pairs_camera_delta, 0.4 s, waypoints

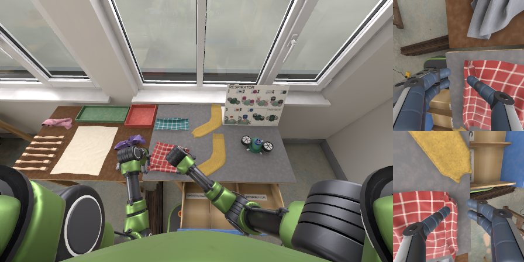R -87 218 825, 0 70 71, 0 71 -70, 30, tips 0 -24 146, 12 23 147, -12 23 147. L -295 215 828, -4 70 71, 17 -70 70, 29, tips 0 24 146, 12 -22 146, -12 -22 147. Base. Head 0 57. Camera 1651, 0 -54 -84

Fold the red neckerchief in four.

R: position x=+4 y=-39 z=+50 rotation rx=+10.9 ry=+4.6 rz=+5.8 grip=+1 thumb thumb_x=+0 thumb_y=-1 thumb_z=+0 index index_x=+0 index_y=+0 index_z=+0 middle middle_x=+0 middle_y=+0 middle_z=+0 | L: position x=+6 y=-66 z=+66 rotation rx=+10.6 ry=+2.4 rz=-0.7 grip=+1 thumb thumb_x=+0 thumb_y=+0 thumb_z=+0 index index_x=+0 index_y=+0 index_z=+0 middle middle_x=+0 middle_y=+0 middle_z=+0 | base forward=+0 left=+0 turn_left=+0.0
